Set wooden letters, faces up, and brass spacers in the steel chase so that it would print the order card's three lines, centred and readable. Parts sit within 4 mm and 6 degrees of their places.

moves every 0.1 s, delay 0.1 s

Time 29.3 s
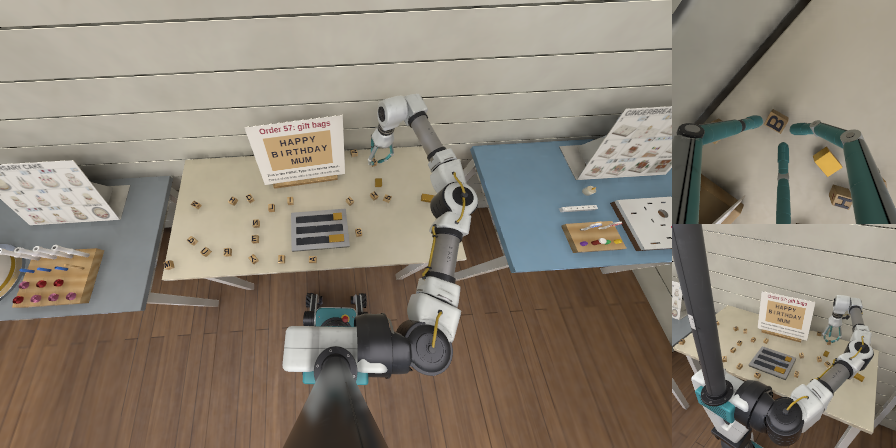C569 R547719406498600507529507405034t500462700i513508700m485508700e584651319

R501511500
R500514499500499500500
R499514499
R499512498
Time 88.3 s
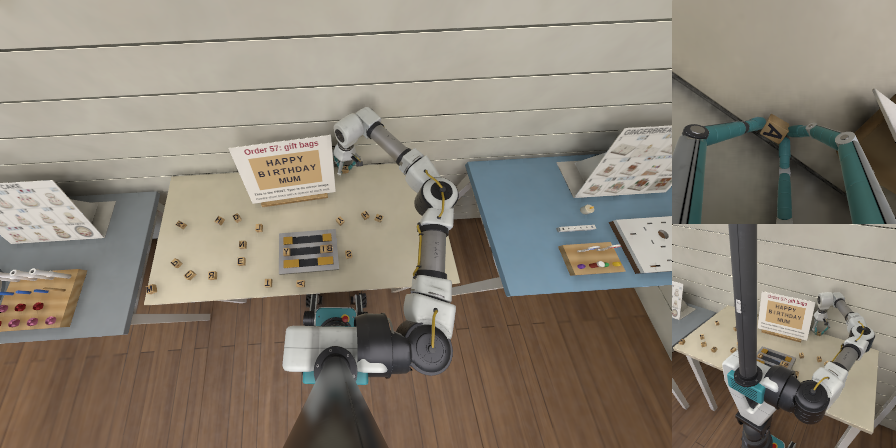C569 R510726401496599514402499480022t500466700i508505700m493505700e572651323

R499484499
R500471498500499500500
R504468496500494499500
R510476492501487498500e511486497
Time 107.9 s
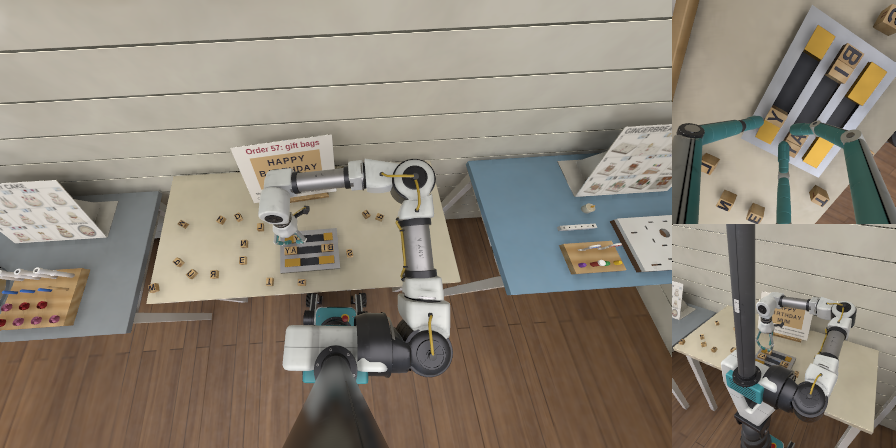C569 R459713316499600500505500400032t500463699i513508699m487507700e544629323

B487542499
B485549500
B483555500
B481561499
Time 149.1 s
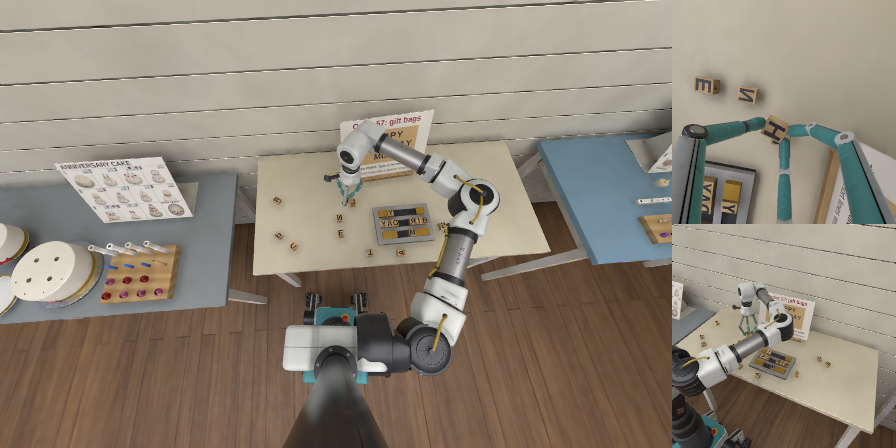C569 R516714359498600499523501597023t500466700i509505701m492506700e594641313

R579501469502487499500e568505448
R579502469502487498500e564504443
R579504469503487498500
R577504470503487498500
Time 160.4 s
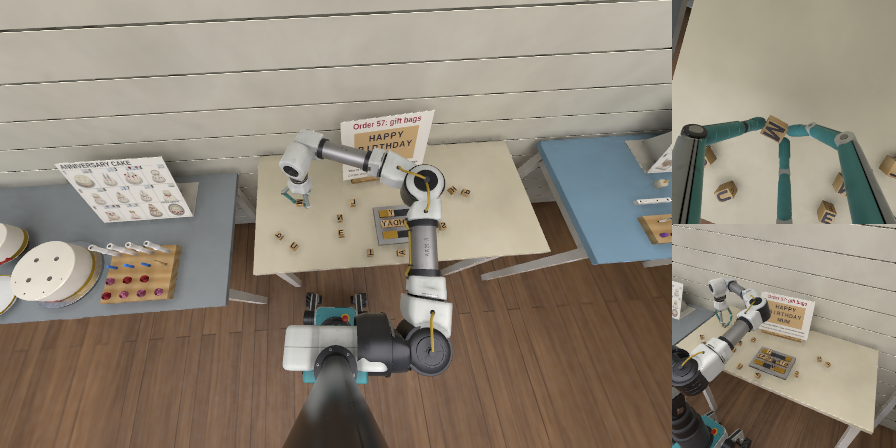C569 R475715354494600505600505505023t500466700i509505701m492505700e568637323

R578497478501461496500
R577498478501461496500
R577498478501461496500e572504470
R577499477501461496500e570504465
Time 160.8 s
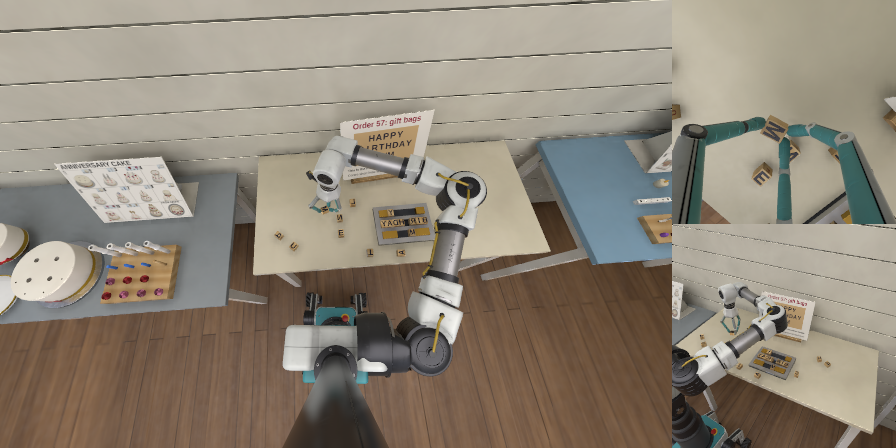C569 R497714347496600505591502541023t500466700i509505701m492505700e585638317

R578500477501461496500e570506459
R578501477501461496500e568508454
R578501478501461497500e566509448
R577502478501461496500
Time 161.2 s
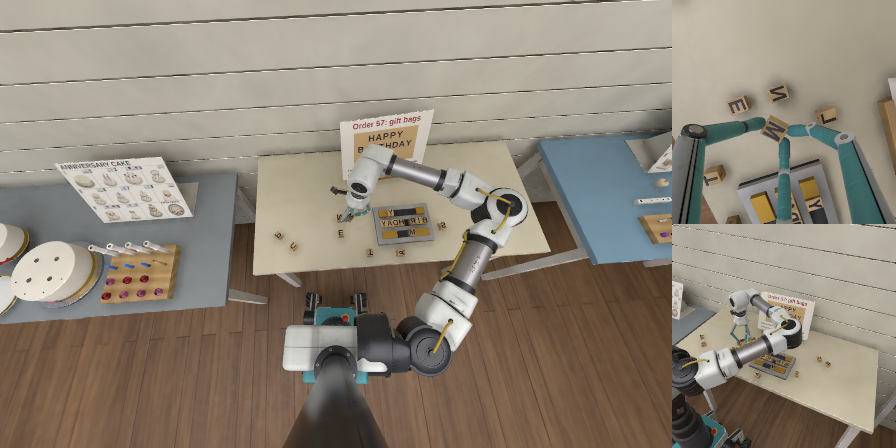C569 R522714340497600506566498575023t500466700i509505701m492505700e607639305

R577502478501461496500
R577503477501461496500
R575503478501462496500
R565503481500467497500
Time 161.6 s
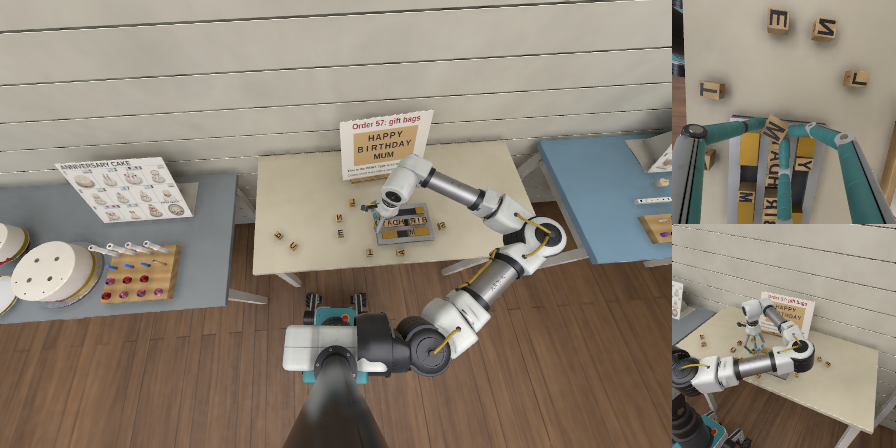C569 R549715332498600506523495597023t500466700i509505701m492505700e629644280

R552502485500474497500
R531501490500483498500
R515500495
hold
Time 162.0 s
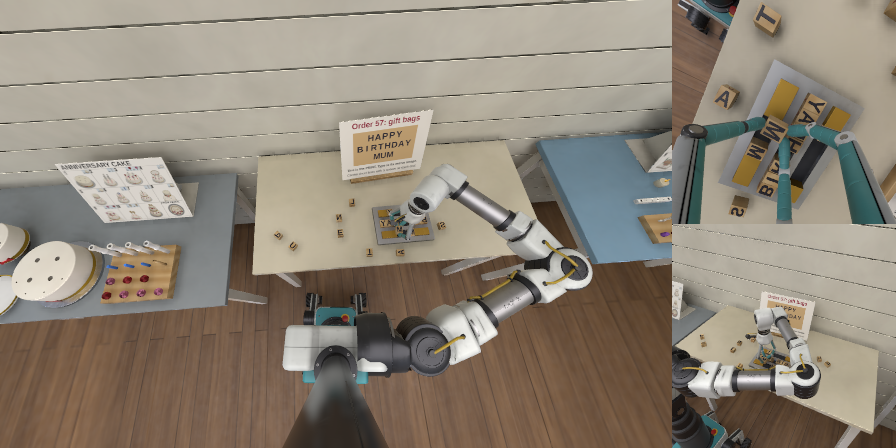C569 R565716327498600506496494600023t500466700i509505701m492505700e635647268

hold
hold
R499499499500500499500
R499502498
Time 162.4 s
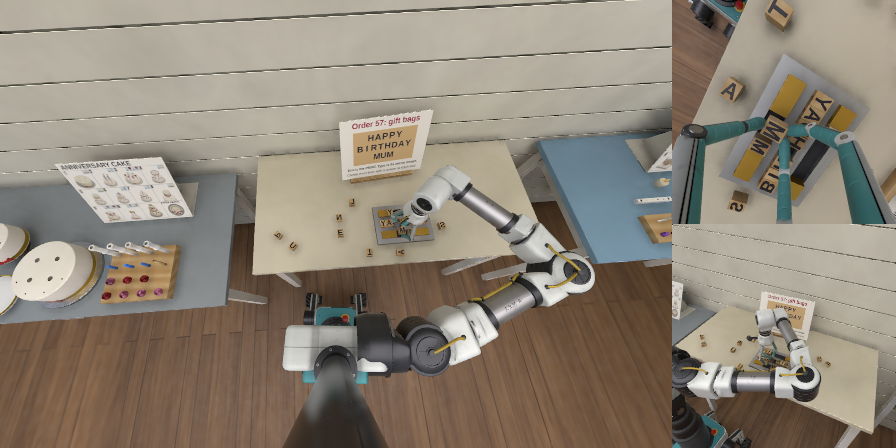C569 R565716327498600506494494600023t500466700i509505701m492505700e636647268

R499509498501501500500
R499513497502501501500
R499514498
R499510498
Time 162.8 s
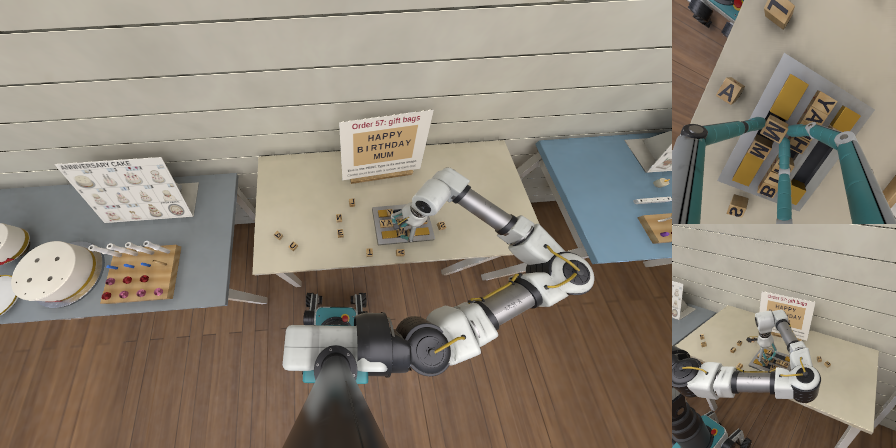C569 R565720327498600507495492600023t500466700i509505701m492505700e636648267

R499506498
R499503497
hold
R499501497499500500500e500497498
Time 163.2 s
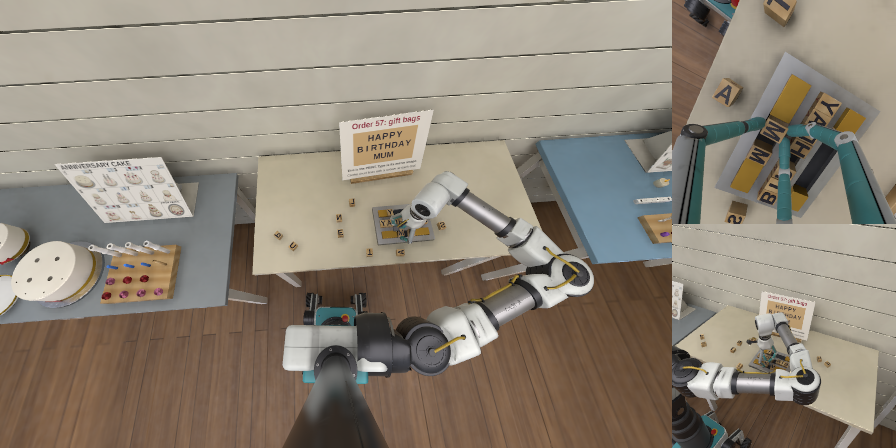C569 R565722326498600508495492600023t500466700i509505701m492505700e637649266

R498503500496500500500
R497504502494500500500
R497505503492500499500
R497504502493500499500
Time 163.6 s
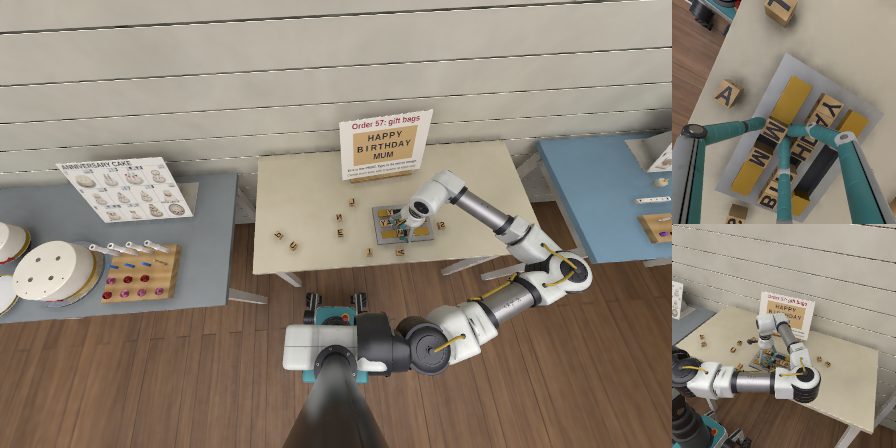C569 R565724327498600502495498600023t500466700i509505701m492505700e635649269

hold
hold
hold
hold
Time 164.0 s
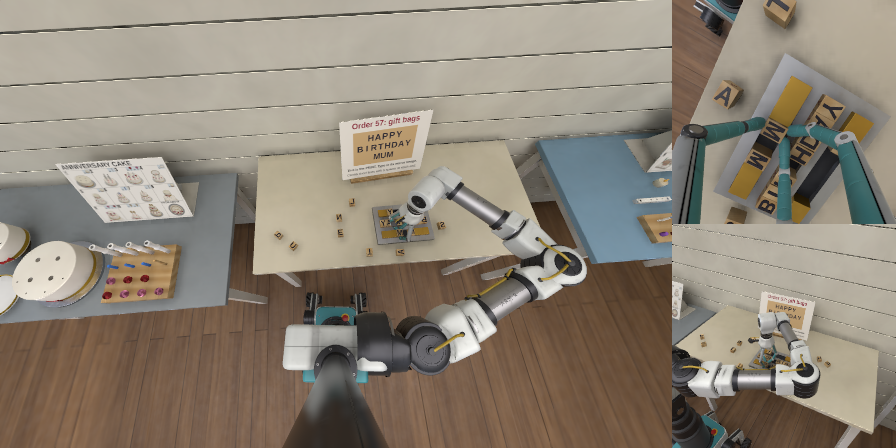C569 R565725327498600498495501600023t500466700i509505701m492505700e634649272

hold
hold
R498498499
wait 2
Rt500496500i502501499m498501499
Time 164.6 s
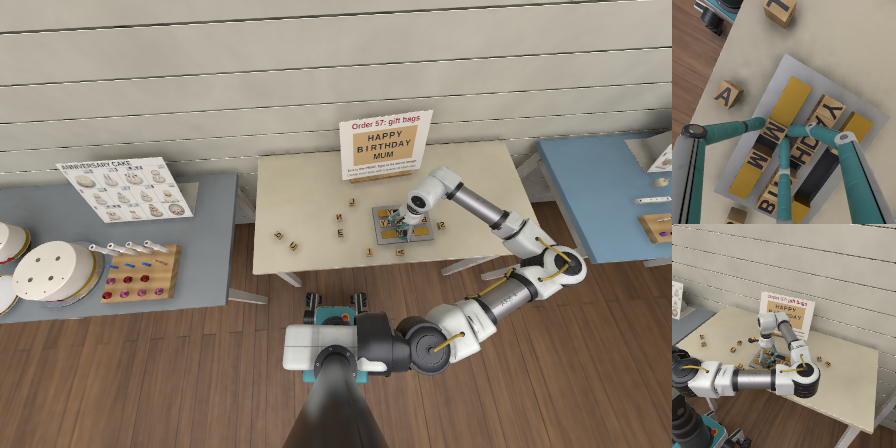C569 R565724327498600498495501600023t500466700i509505701m492505700e634649272

R498499499
Rt500496500
Rt500499500i504502501m496502501
Rt500501500m498502501
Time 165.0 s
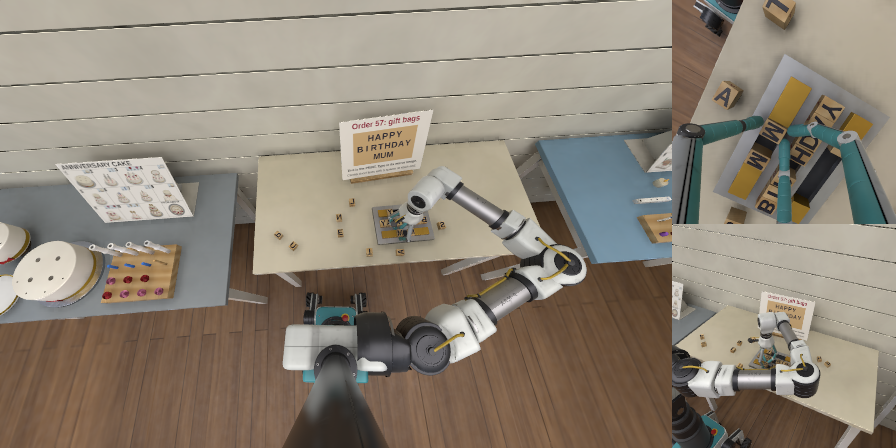C569 R565724327498600499495501600028t500462700i510506700m490506699e634649272

Rm498501501
hold
Ri500500499m499500500
Rt500499500
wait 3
R499488499
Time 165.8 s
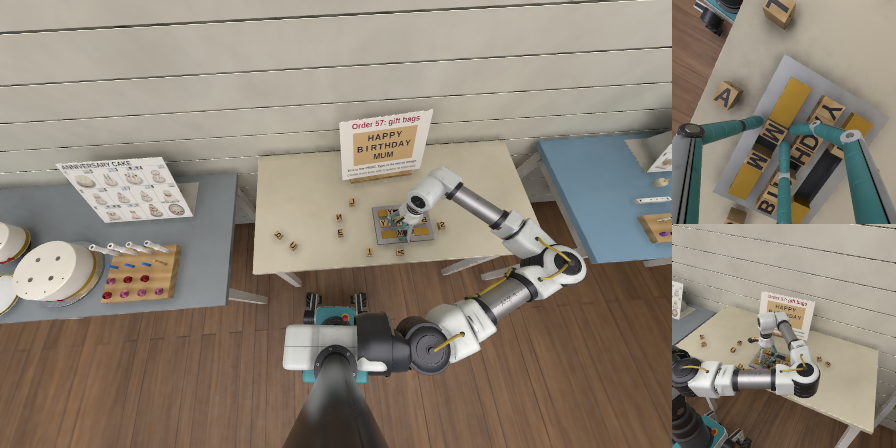C569 R565725327498600499495501600032t500462700i513508700m487508700e634649272

R497479499500499500500
R485478499500497500500
R469485499500494500500
R447492498500490499500
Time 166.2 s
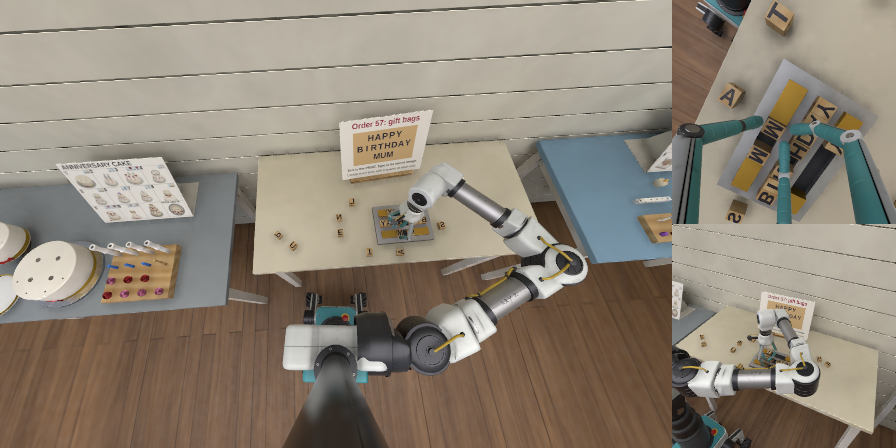C569 R561719327498600499492501600032t500462700i513508700m487508700e633647275

R429494498500487499500e463489554
R416494498500484499500e450488564
R411494497499483499500e442486565
R410494497499483499500
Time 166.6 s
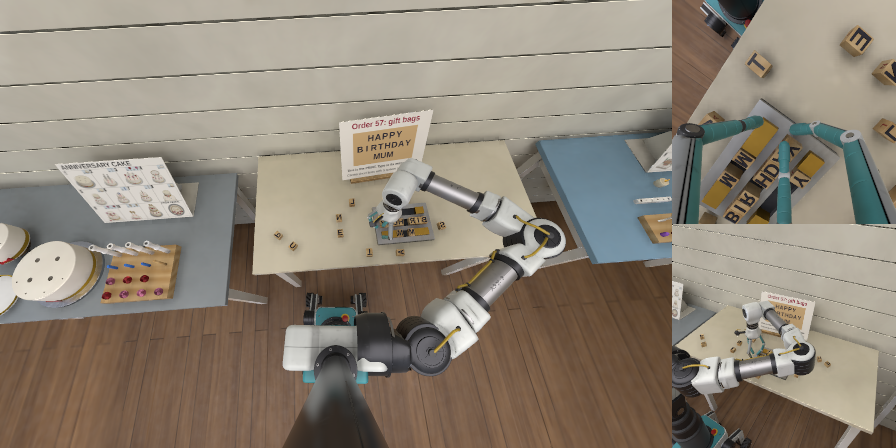C569 R538717327500600498477502597032t500462700i513508700m487508700e619642293

R410495496499483499500
R410497497500483499500
R410498497500483500500e422496546
R410500497500483500500e420496539
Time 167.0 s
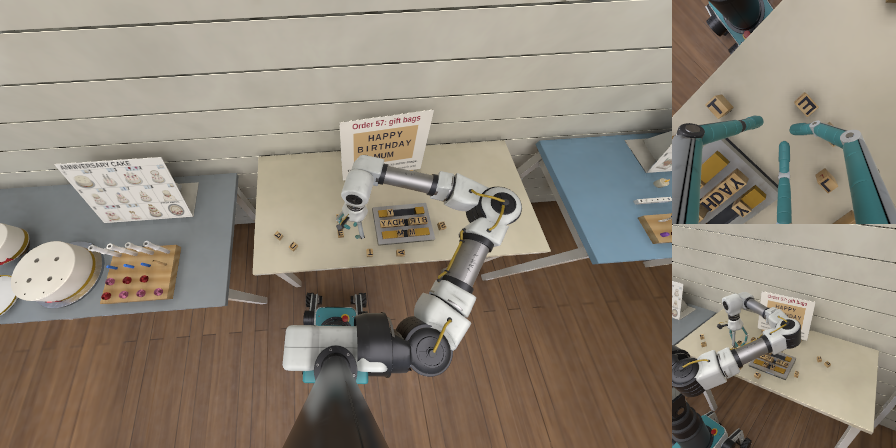C569 R514716327502600497461504592032t500462700i513508700m487508700e602640308

R411500496499483500500
R411501496499483500500
R410503496499482500500
R410504497500482500500
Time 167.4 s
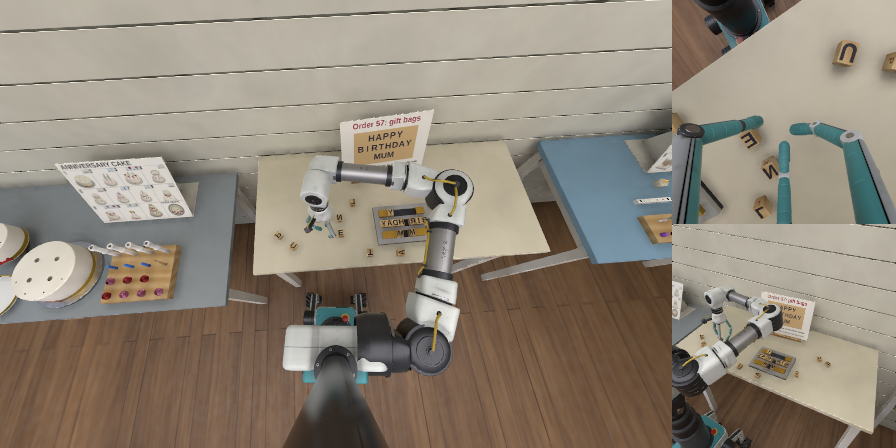C569 R487717327504600496445505583032t500462700i513508700m487508700e575639321

R410505497500483500500
R410505497500483500500e412504500
R413505497500483500500e414506494
R425505497500485500500e426505490
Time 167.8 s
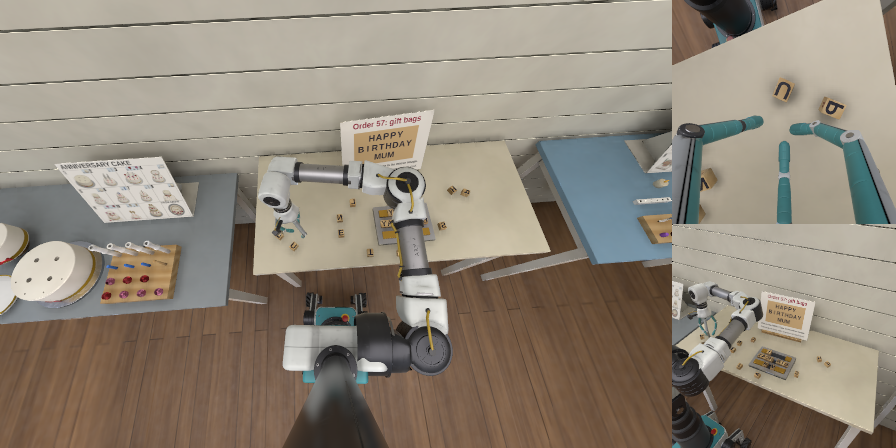C569 R455719327506600496428507569032t500462700i513508700m487508700e540641325

R440504497500488500500
R463502498500493501500
R481501498
hold
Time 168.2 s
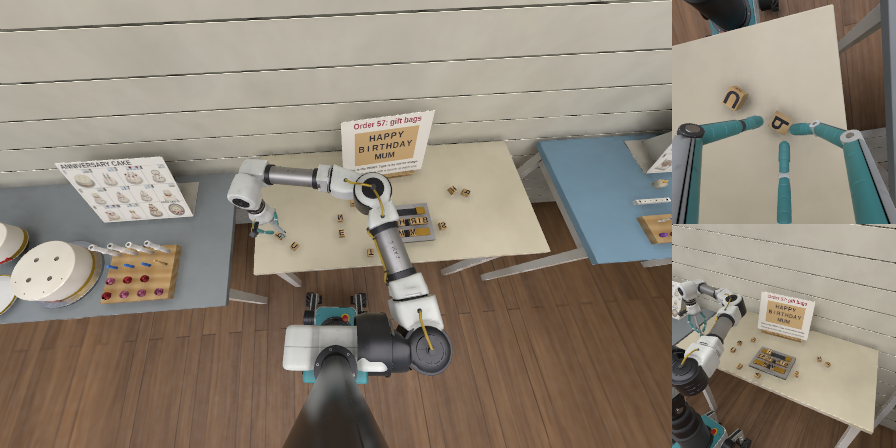C569 R441720327506600495421508561032t500462700i513508700m487508700e525643323

hold
hold
hold
hold
hold
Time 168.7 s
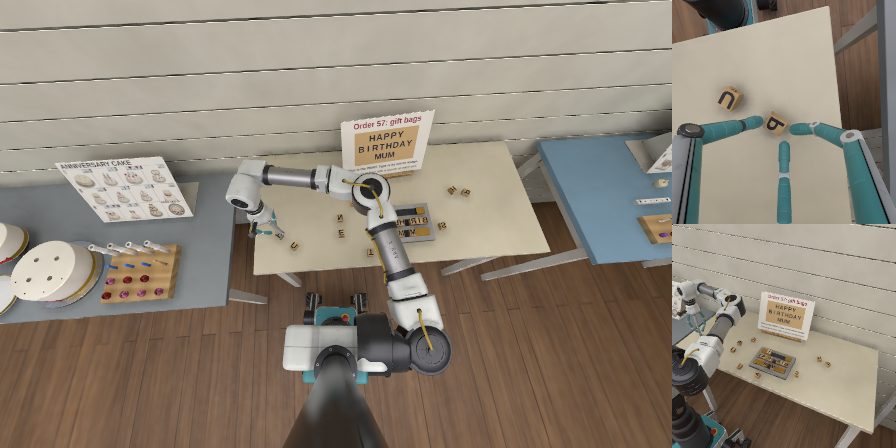C569 R440720327505600496421507561032t500462700i513508700m487508700e525643323

R501499500
hold
hold
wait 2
R500507499
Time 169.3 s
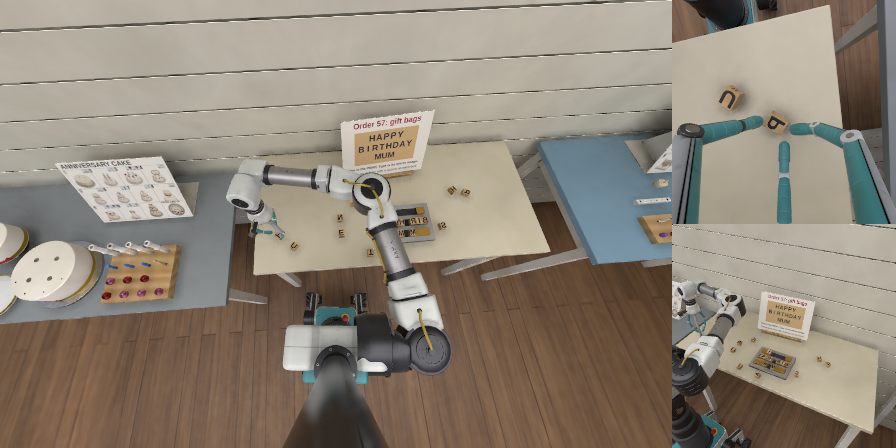C569 R440720327505600496421507561032t500462700i513508700m487508700e525643323

R500514499
R500519499
R499517499
R499511499
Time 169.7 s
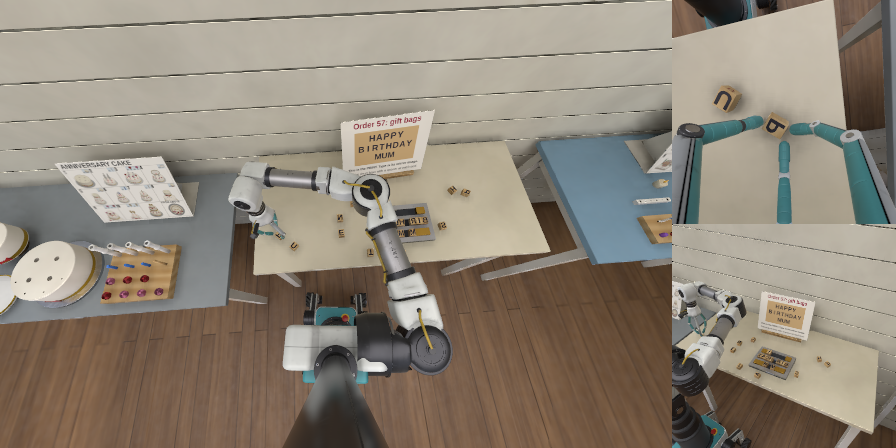C569 R440725327505600496421507561032t500462700i513508700m487508700e525646323

hold
hold
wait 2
Rt500504500i498499501m502498501
hold
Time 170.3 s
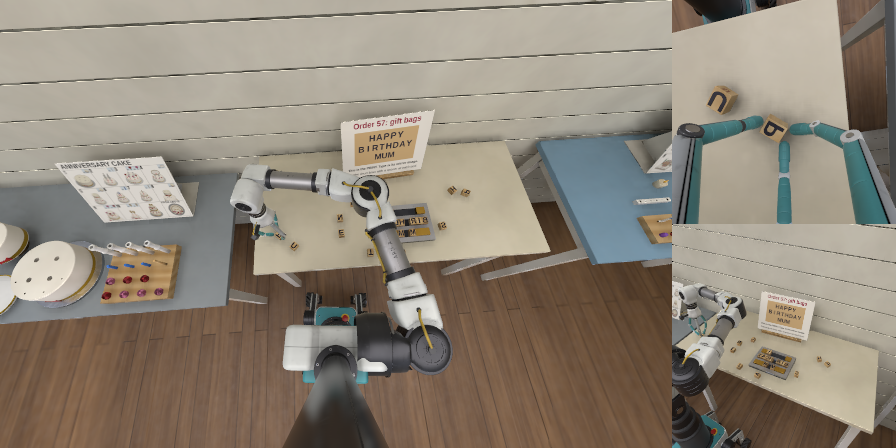C569 R440726327505600496421507561032t500463700i513508700m487508700e525647323

Rt500504500m502498500
Rt500504500i497498500m504498499
Rt500504500i496497499m504497499
Rt500504500m504497499
Rt500505500i496496499m504496499
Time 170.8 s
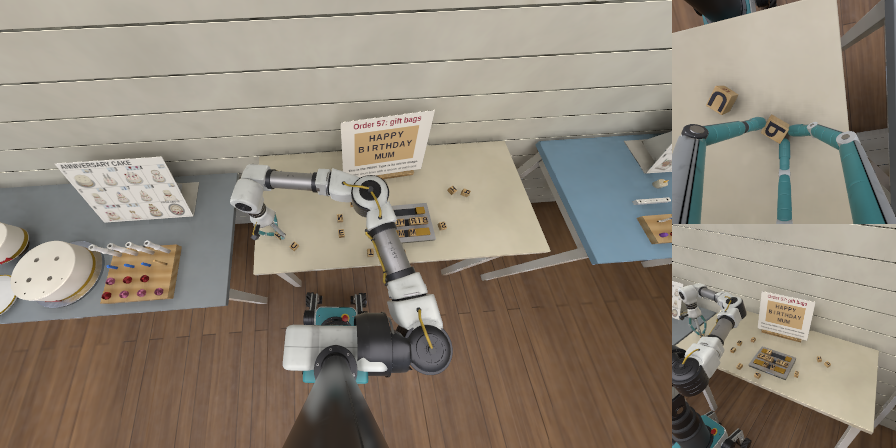C569 R440726327505600496421507561025t500466700i509506700m491506700e525647323

Rt500506499i496495498m504495498
Ri497494498m503494498
Ri497494498m503494498
hold
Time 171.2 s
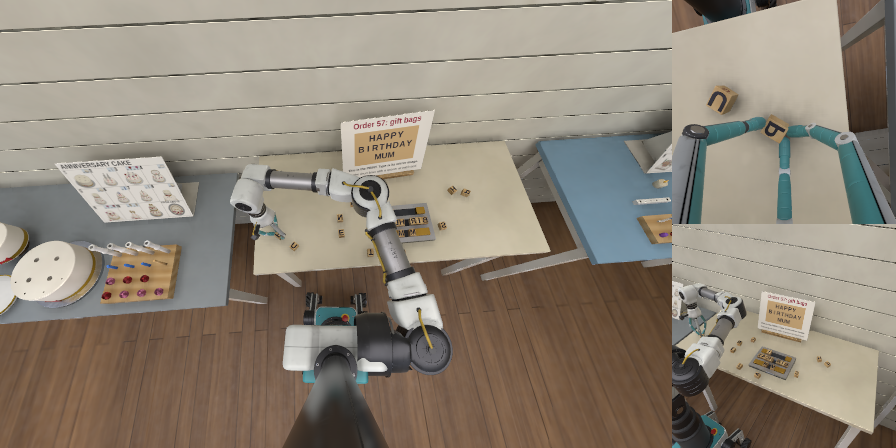C569 R440726328505600496421507561022t500466700i508505700m492505700e525647323

hold
R500485499
R501472499500502500500
R509467500501509500500
R520473502501518499500
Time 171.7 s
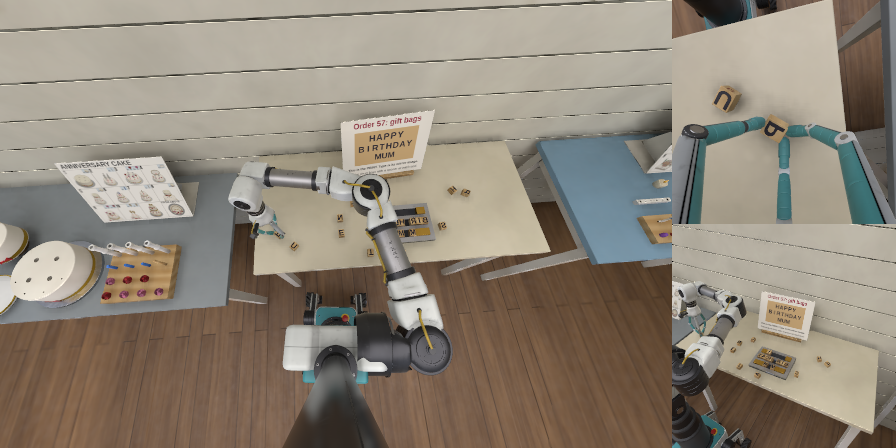C569 R441722327505600496422507562022t500466700i508505700m492505700e525645323

R536482505502532499500
R548489506502543498500
R557493507502551498500
R560495508502554498500
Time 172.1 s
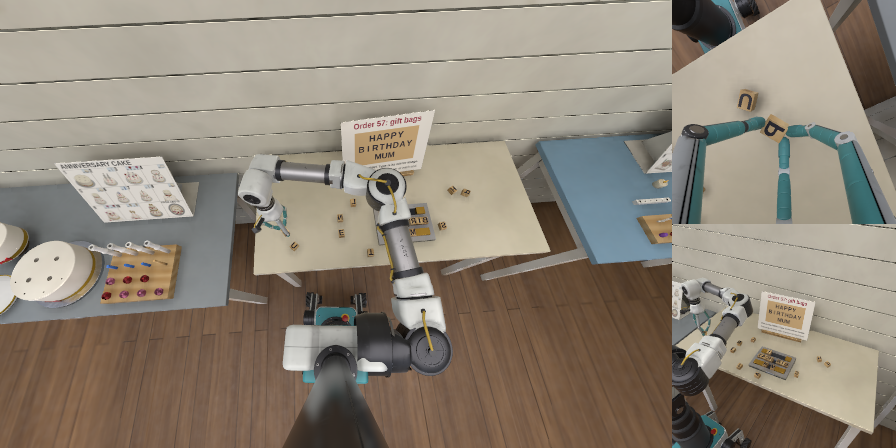C569 R452716329505600496448506585022t500466700i508505700m492505700e535640324

R561496508502555499500
R561496508502556499500e562489498
R560496508502556498500
R560496508502556498500
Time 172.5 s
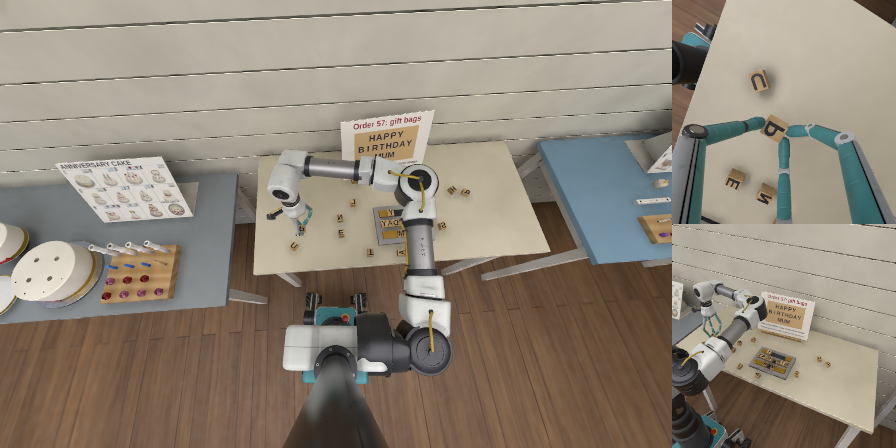C569 R473715332503600496513503599022t500466700i508505700m492505700e559636324

R560497507502556498500
R560497508502556498500
R560498508501556498500
R560498508501556498500e555494481
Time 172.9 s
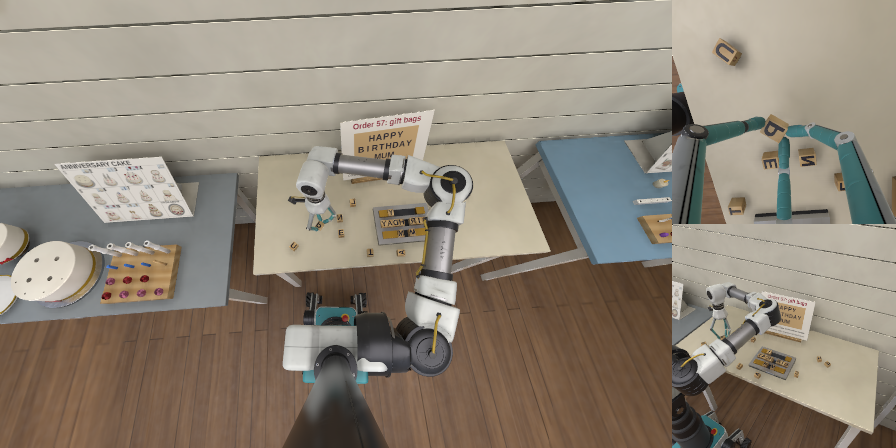C569 R490714334503600496562501579022t500466700i508505700m492505700e573634321

R560499508501556498500e554493478
R560499508501556498500
R560499508501556498500
R560500508501556498500
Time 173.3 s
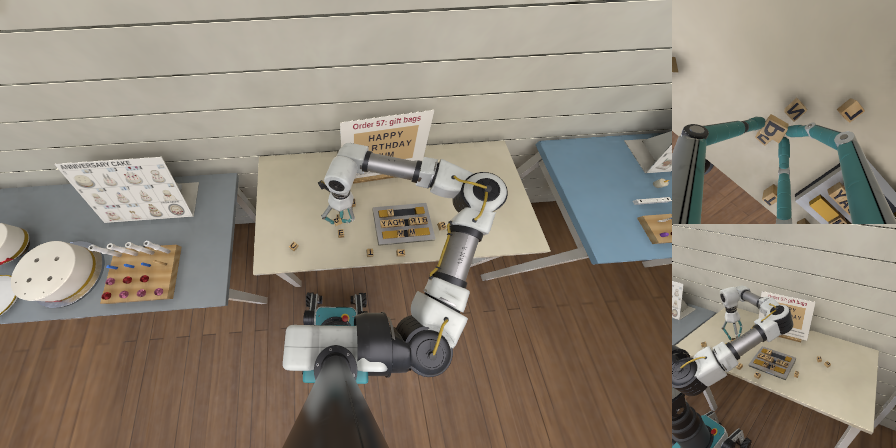C569 R509714336502600496596499529022t500466700i508505700m492505700e590632314

R560500508501555498500
R559501507501555498500
R560501508501555498500e544501466
R560502508501556498500e542501465
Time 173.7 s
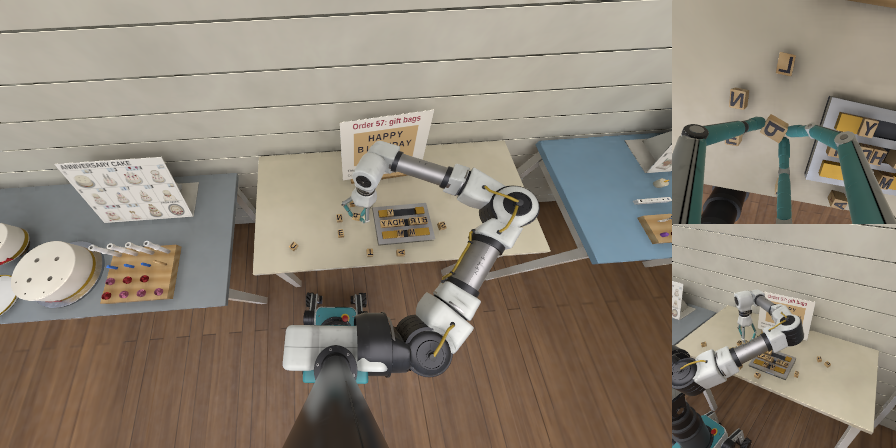C569 R530715339501600496592498461022t500466700i508505700m492505700e609632302

R560501508501556498500
R560502508500556498500
R560502508500556498500
R558502508500554498500
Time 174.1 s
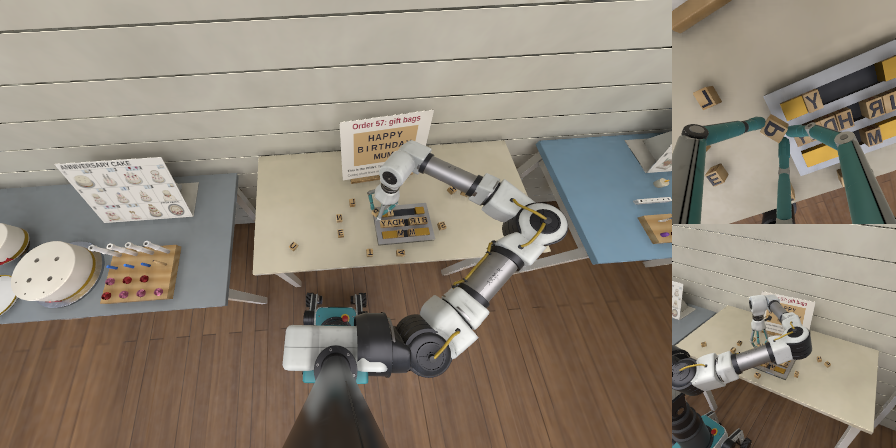C569 R549715341500600496553497415022t500466700i508505700m492505700e620633290

R550502506500547498500e525506471
R539501505500537498500e518504478
R524500503500524499500e511503486
Re505501493
